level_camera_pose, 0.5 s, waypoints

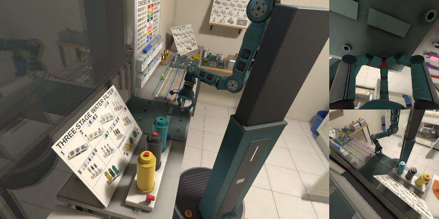R 180 676 1001, 0 100 0, 40 0 92, 11, tips 0 -15 135, 11 7 135, -12 7 136. Base. Camera 697, 5 56 82, 100 -9 0
R545669500500600500540500592011t500500500i500500500m500500500 B500500500

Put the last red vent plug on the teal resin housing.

R544660498500600500538500592000t500504498i494497496m506497496
